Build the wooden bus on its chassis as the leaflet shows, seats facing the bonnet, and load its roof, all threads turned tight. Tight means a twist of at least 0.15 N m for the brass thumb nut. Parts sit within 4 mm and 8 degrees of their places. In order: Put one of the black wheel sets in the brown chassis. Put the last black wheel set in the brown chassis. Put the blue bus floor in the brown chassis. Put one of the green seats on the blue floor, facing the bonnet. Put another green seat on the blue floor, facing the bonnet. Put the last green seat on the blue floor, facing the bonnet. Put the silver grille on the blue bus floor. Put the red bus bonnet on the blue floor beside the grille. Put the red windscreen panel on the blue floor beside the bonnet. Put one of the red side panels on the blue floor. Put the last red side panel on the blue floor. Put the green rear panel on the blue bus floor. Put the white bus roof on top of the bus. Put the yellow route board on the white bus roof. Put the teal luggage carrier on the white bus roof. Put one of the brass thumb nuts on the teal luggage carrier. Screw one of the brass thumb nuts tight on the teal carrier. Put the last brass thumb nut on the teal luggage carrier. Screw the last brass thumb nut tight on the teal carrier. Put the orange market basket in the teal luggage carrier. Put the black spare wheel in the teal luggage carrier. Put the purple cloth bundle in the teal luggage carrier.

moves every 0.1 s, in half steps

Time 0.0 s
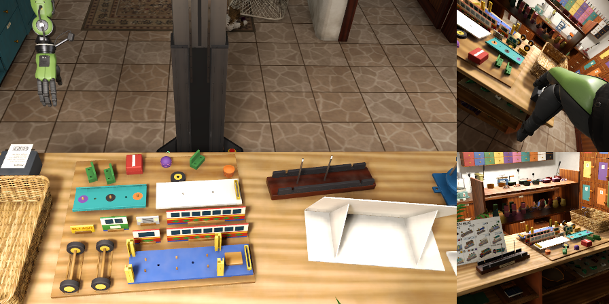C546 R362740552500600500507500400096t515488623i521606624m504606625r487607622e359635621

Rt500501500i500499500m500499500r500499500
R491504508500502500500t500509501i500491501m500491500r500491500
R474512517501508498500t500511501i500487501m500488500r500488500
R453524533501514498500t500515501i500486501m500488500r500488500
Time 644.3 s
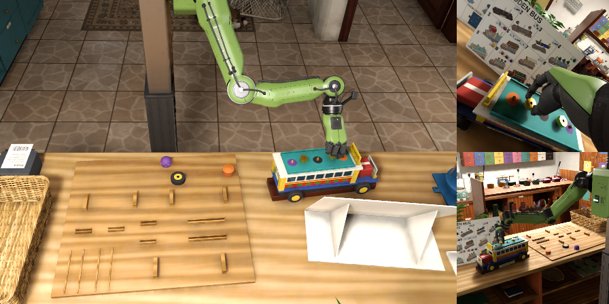C546 R600751500500600499511499401001t503536625i527560625m506544570r490542562e523712529

Rt511508498i494492497
Rt512509497i494491496
Rt512509497i493491496
Rt512511497i494490496
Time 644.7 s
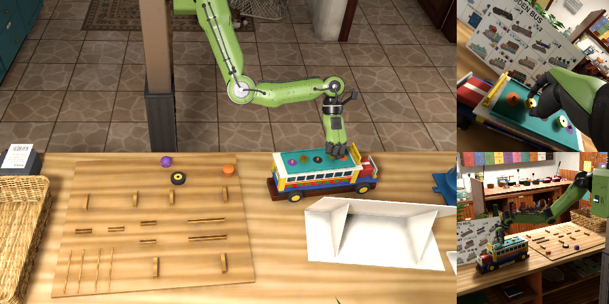C546 R600751499500600499511499401006t507532625i523563625m506544570r490542562e523712529

Rt512512496i495489496
Rt511514496i497488496
hold
Rt503500500i498502500
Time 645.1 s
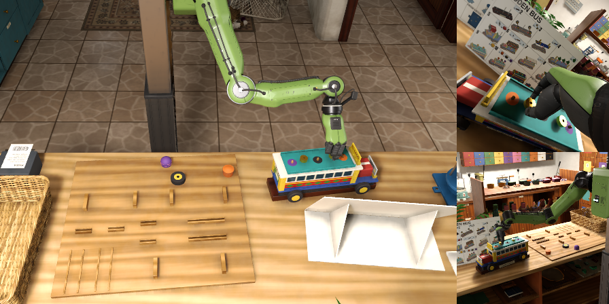C546 R600751499500600499511499401010t515530625i516565625m506544570r490542562e523712529

Rt502497499i499505500
Rt500497499i501505500
Rt495499500i506502500
Rt488502500i511498500
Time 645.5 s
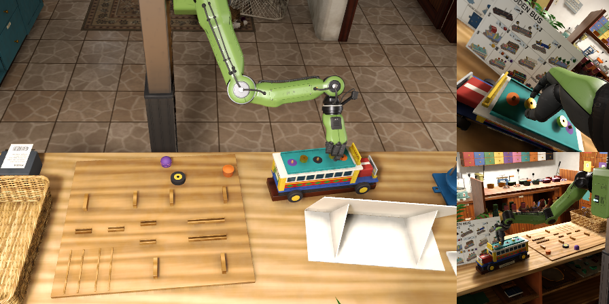C546 R600751500500600499511499401015t512527625i519569625m506544570r490542562e523712529

Rt485506500i513494500
Rt490508500i510493500
Rt498509500i503492499
Rt506512499i496489498
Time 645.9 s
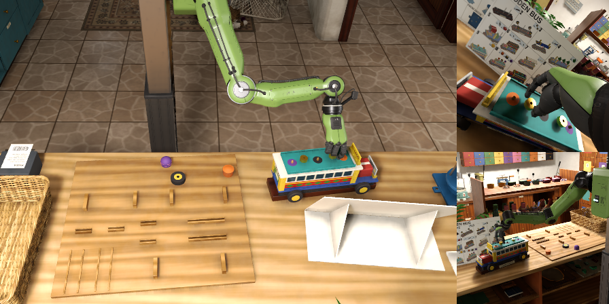C546 R600751500500600499511499401004t500534625i530562625m506544570r490542562e523712529

Rt510513498i493487496
Rt511509499i494490497
Rt512508499i495491497
Ri495491497
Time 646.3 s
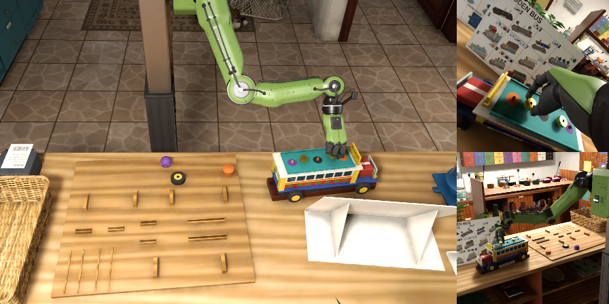C546 R600751499500600499511499401003t503535625i527561625m506544570r490542562e523712529

Rt512509497i494491496
Rt512510497i494490496
Rt512511496i494489496
Rt511512496i495489496
